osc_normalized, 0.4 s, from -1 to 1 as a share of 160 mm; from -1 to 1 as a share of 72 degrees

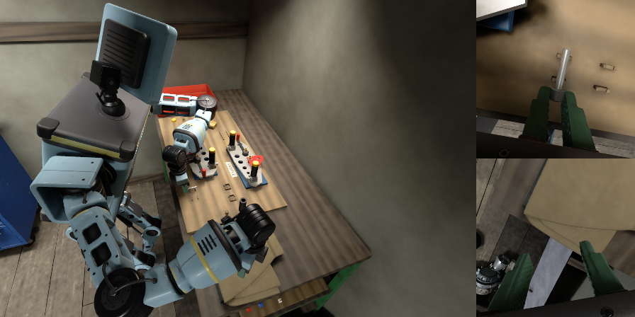R 509 -415 203, 0 0 -100, 52 86 0, 52. L 293 10 42, 14 4 -99, 28 -96 0, 14. Base. Camera 401 -733 903, 11 74 -67, 99 -8 9

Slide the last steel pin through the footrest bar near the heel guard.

[0.000, 0.000, 0.000, 0.000, 0.000, 0.000, 0.05, 0.063, 0.237, 0.423, 0.001, 0.002, -0.274, 0.99, 0.000, 0.000, 0.000]
